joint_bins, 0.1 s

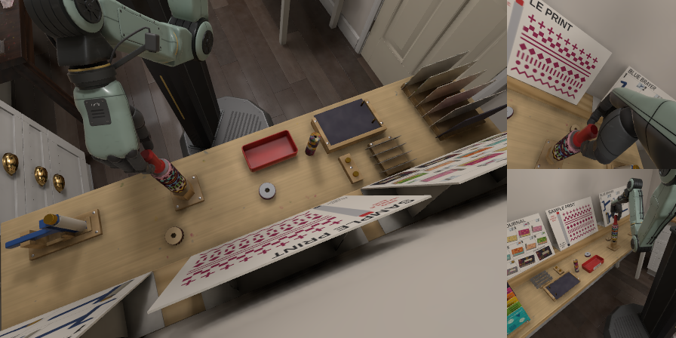R joints 98 17 126 16 -108 -16, 82 -501 277, 0 0 -100, 31 -95 0, 18, tips 17 29 149, 23 79 151, 8 53 85, -13 49 76. Torso joints 702. Base. Camera 359 -653 740, -12 34 -93, 97 22 -4

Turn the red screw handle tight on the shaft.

128 128 128 128 128 128 19 124 131 128 131 125 128 128 128 128 128 128 128 128 128 128 128
